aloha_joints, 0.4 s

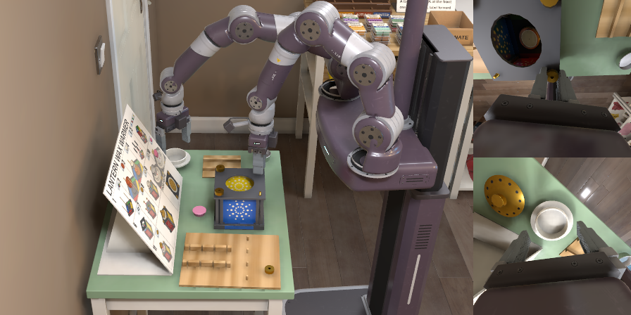R joints 3 57 12 68 0 43 -134, 565 -213 70, 0 0 -100, -74 -67 0, 92. L joints -33 14 36 108 -1 23 -164, 327 14 131, 0 0 -100, -31 -95 0, 22. Torso joints 755. Base. Camera 552 1551 1213, -9 -82 -56, -100 9 1
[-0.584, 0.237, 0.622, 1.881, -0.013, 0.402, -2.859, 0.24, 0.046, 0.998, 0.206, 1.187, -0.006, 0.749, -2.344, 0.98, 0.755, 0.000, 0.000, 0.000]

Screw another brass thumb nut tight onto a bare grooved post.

[-0.585, 0.238, 0.620, 1.880, -0.012, 0.405, -2.905, 0.35, 0.046, 0.999, 0.206, 1.187, -0.006, 0.749, -2.344, 0.98, 0.755, 0.000, 0.000, 0.000]
